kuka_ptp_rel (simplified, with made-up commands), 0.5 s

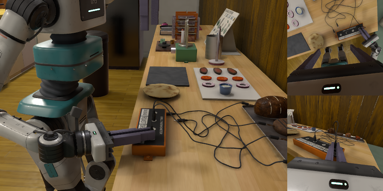R joints -29 21 23 105 -60 51 -95, 420 -298 52, 81 58 -5, 58 -82 1, 10. L joints 124 2 -91 82 -56 95 -98, 365 -62 319, 0 0 -100, 0 -100 0, 128. Torso joints 384. Base. Camera 582 -978 438, -23 90 -36, 97 25 0

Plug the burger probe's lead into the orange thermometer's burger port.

R: PTP_REL {A1 -0.44, A2 -0.25, A3 0.57, A4 1.25, A5 0.54, A6 -0.13, A7 0.41}
R: GRIP(0.0)
L: PTP_REL {A1 0.18, A2 0.11, A3 0.13, A4 0.22, A5 0.10, A6 0.03, A7 0.18}
